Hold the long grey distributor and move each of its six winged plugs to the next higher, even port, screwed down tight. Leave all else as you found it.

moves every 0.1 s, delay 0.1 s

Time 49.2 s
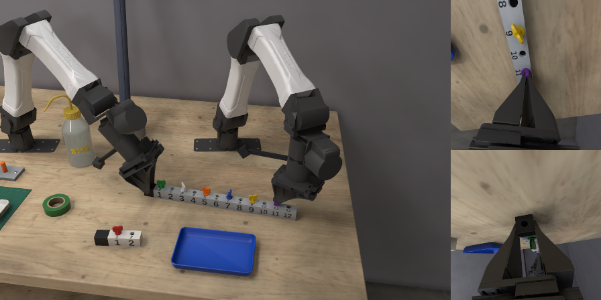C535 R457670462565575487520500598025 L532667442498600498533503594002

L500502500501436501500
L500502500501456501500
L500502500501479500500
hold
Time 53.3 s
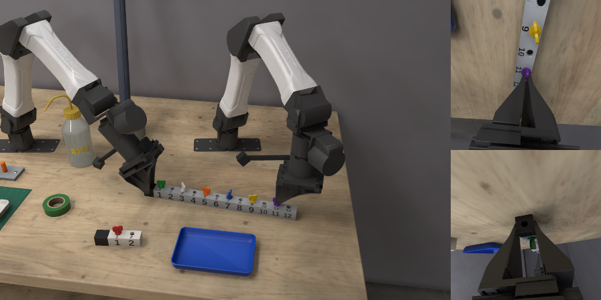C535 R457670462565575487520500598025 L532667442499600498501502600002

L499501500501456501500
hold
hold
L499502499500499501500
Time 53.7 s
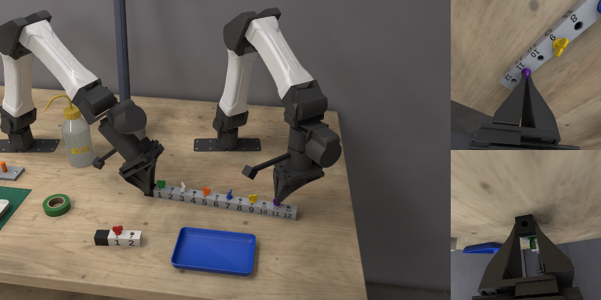C535 R457670462565575487520500598025 L532667442499600498464501593002

hold
L499501499500503500530
L500501499500524500500
L501500499499548500500
L501500499499564499500
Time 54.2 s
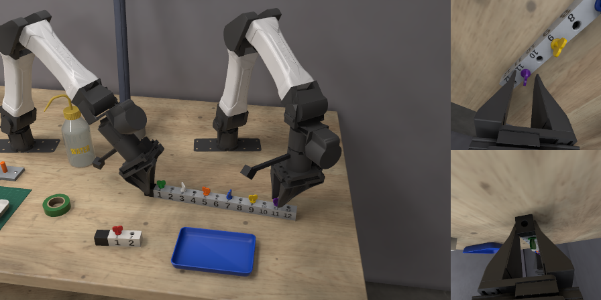C535 R457670462565575487520500598025 L532667442498600498480501598032

L500500499499569499500
L499500499499570499500
L499500500499569499500
L499500500499569499500
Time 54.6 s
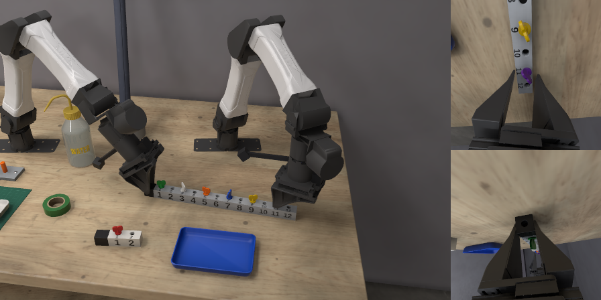C535 R457670462565575487520500598025 L532667442499600498563502577032

L498500500499569499500
L498501500499569499500
L498501501499569499500
L498500500499570499500
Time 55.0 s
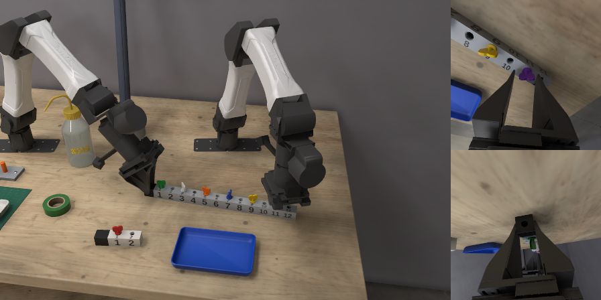C535 R457670462565575487520500598025 L531668442498600498600502499032

L499500500499570499500
L500500500499569499500
L500499500499565499500
L500499500499544500500
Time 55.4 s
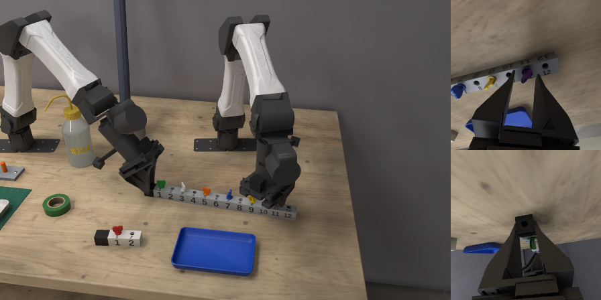C535 R457670462565575487520500598025 L531668442498600499562500421032

L500500500499521500500
hold
L500500500500501500500
hold
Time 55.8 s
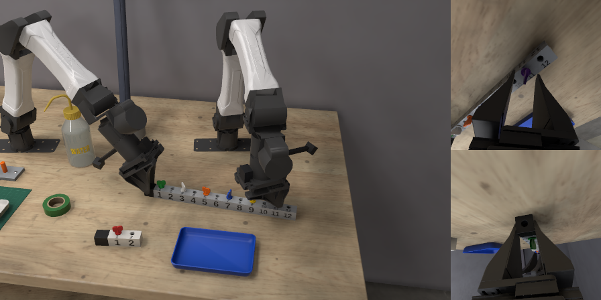C535 R457670462565575487520500598025 L531668443498600499537499407032

hold
L500500500500498500468
L500500500500493500500
L500500499500473500500
L499500499501451501500
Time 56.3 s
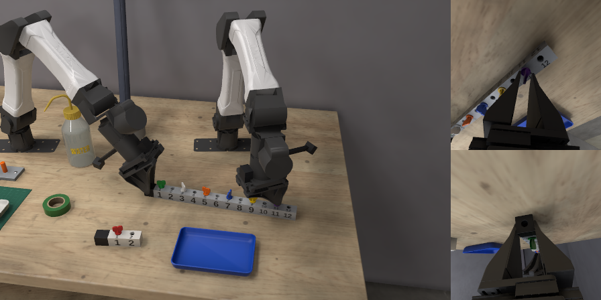C535 R457670462565575487520500598025 L531668443498600499543499410003

L499500498501436501500
L500500498501432501500
L500501499501431501500
L501501499500431501500
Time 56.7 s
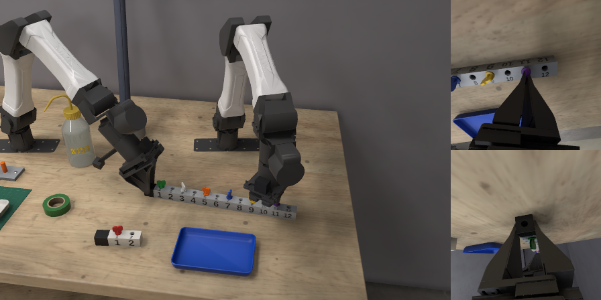C535 R457670462565575487520500598025 L532667442499600499595501468002

L501501499501431501500
L501501500501432502500
L501501500501431502500
L501501501501431501500
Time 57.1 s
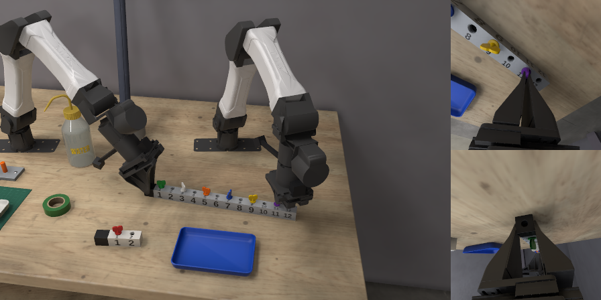C535 R457670462565575487520500598025 L532667442499600498590502543002

L501501501501432501500
L501501501501432501500
L500501501501432501500
L499501500501436501500
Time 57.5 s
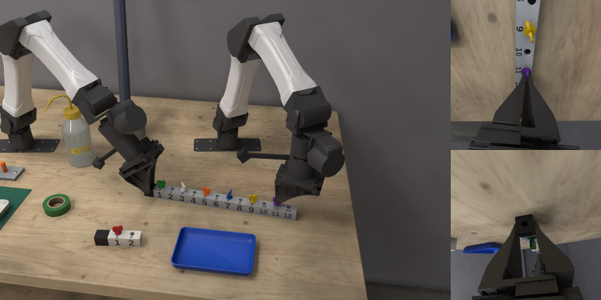C535 R457670462565575487520500598025 L532667442499600498512502599002

L499502500501456501500
L499502500501479501500
hold
hold
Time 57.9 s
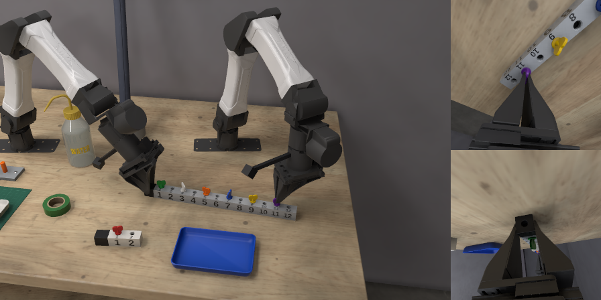C535 R457670462565575487520500598025 L532667442499600498464501593002

L500501499499524500530
L500501499499549500500
L500501499499566499500
L500500499499569499500
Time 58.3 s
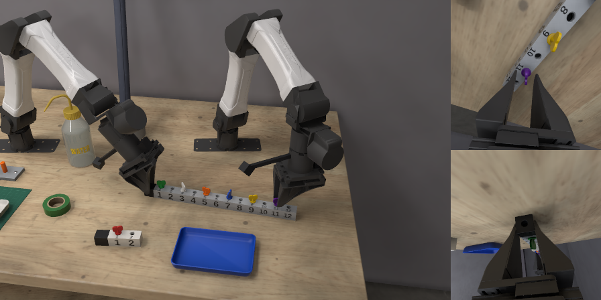C535 R457670462565575487520500598025 L532667442499600498501502600032

L499500499499569499500
L499501500499569499500
L499501500499569499500
L499501500499569499500
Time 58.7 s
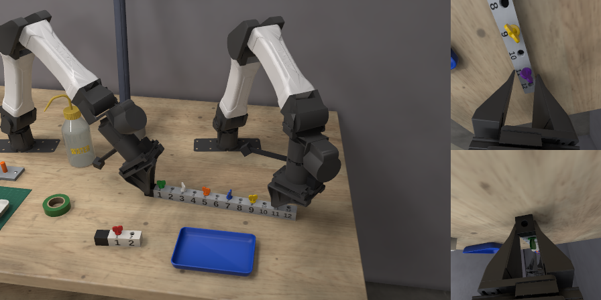C535 R457670462565575487520500598025 L532667442499600498579502561032

L498500500499570499500
L498500501500570499500
L498500501499569499500
L499500500499569499500
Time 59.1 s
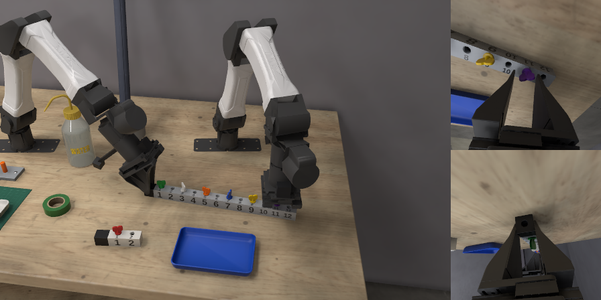C535 R457670462565575487520500598025 L531667442498600499597501476032

L500500500499569499500
L501500500499566499500
L501500500499545500500
L501500499499521500500
